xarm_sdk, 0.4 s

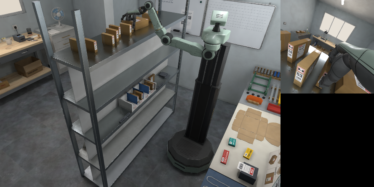R 271 -765 843, 27 -23 -93, 12 -95 27, 78, tips 13 -2 149, 27 50 77, 5 139 148, -13 45 71. Base. Camera 1798 477 1440, -66 -47 -58, -59 81 1
arm.set_servo_cartesian([271.0, -765.1, 842.6, 163.9, -13.3, 11.2])
arm.set_gripper_position(575)
arm.move_thumb(13.3, -2.1, 149.3)
arm.move_index(27.5, 50.5, 77.2)
arm.move_middle(4.6, 139.5, 148.0)
arm.move_ring(-13.3, 45.0, 70.5)
base.move(0.0, 0.0, 0.0)

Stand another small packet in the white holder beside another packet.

arm.set_servo_cartesian([270.7, -760.5, 887.9, 162.5, -11.0, 5.7])
arm.set_gripper_position(466)
arm.move_thumb(13.4, 9.3, 150.8)
arm.move_index(27.1, 49.7, 77.7)
arm.move_middle(4.9, 129.8, 151.0)
arm.move_ring(-13.3, 45.4, 71.1)
base.move(0.1, 0.0, 0.0)
